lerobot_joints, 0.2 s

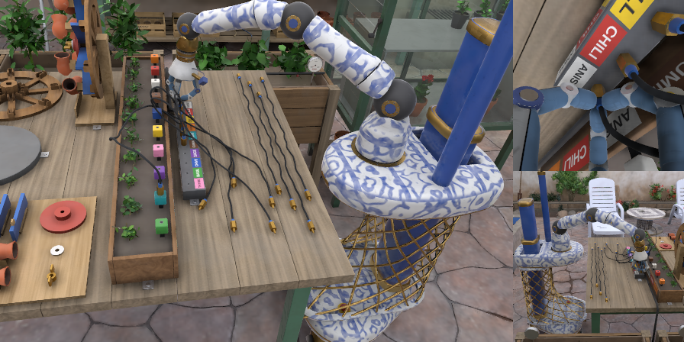R joints 38 59 11 53 -5 63 -37, 609 -344 52, 14 0 -99, 98 11 14, 8, tips 0 -11 131, 10 7 130, -11 6 132. Torso joints 493. Base. Camera 703 931 805, -22 -74 -63, -97 22 9
{"j1.pos": 38.5, "j2.pos": 58.5, "j3.pos": 10.8, "j4.pos": 52.5, "j5.pos": -5.5, "j6.pos": 62.9, "j7.pos": -37.1, "grip.pos": 6, "thumb_x.pos": 0.0, "thumb_y.pos": -11.1, "thumb_z.pos": 131.3, "index_x.pos": 10.1, "index_y.pos": 6.9, "index_z.pos": 129.9, "middle_x.pos": -10.8, "middle_y.pos": 6.1, "middle_z.pos": 132.2, "t1.pos": 492.9, "forward.pos": 0.0, "left.pos": 0.0, "turn_left.pos": 0.0}

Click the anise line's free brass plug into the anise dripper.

{"j1.pos": 38.5, "j2.pos": 58.1, "j3.pos": 10.8, "j4.pos": 52.4, "j5.pos": -5.3, "j6.pos": 63.8, "j7.pos": -37.2, "grip.pos": 1, "thumb_x.pos": 0.0, "thumb_y.pos": -16.1, "thumb_z.pos": 131.3, "index_x.pos": 12.1, "index_y.pos": 6.9, "index_z.pos": 129.9, "middle_x.pos": -11.8, "middle_y.pos": 6.1, "middle_z.pos": 130.2, "t1.pos": 492.2, "forward.pos": 0.0, "left.pos": 0.0, "turn_left.pos": 0.0}
